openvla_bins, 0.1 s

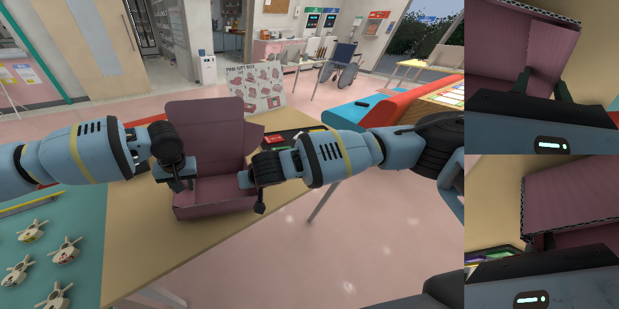R 64 103 551, -9 33 94, -98 12 -14, 8. L -161 108 508, -3 68 73, -98 11 -15, 43. Base. Head -9 41. Camera 1253, 0 -75 -66

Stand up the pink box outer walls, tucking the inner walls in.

128 128 128 128 128 128 0 127 132 131 141 125 130 77 128 128 128 128 128
